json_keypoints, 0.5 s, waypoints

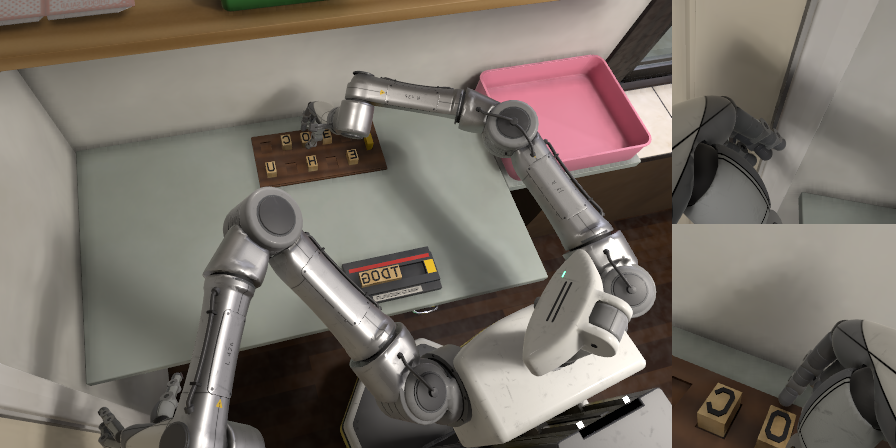R 784 137 39, 7 34 -94, 98 -20 0, 24, tips 14 22 134, 16 78 135, 7 47 80, -11 43 72. L 269 654 236, 74 4 -67, 13 -99 8, 104, tips 9 10 133, 25 -112 135, 6 -113 135, -11 -113 131. Base. Camera 69 463 1137, 37 -24 -90, -41 -91 7
{"right": {"points": [775.5, 96.4, 151.8, 761.9, 141.2, 39.2, 805.4, 132.4, 39.2], "thumb": [13.9, 21.8, 133.9], "index": [16.3, 78.1, 135.1], "middle": [7.1, 46.7, 80.0], "ring": [-10.6, 43.1, 71.6]}, "left": {"points": [179.5, 649.2, 316.5, 276.7, 593.2, 241.3, 260.4, 715.4, 231.0], "thumb": [8.8, 9.9, 133.1], "index": [24.9, -112.5, 134.9], "middle": [6.5, -112.6, 135.3], "ring": [-11.4, -113.2, 131.3]}, "base": [0.0, 0.0, 0.000]}

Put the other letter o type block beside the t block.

{"right": {"points": [774.7, 96.3, 149.9, 766.6, 140.0, 37.2, 799.5, 133.3, 37.3], "thumb": [15.6, 29.1, 133.9], "index": [16.6, 71.4, 135.0], "middle": [7.1, 46.8, 80.1], "ring": [-10.6, 43.1, 71.7]}, "left": {"points": [179.3, 649.2, 316.6, 276.5, 593.2, 241.4, 260.2, 715.4, 231.1]}}
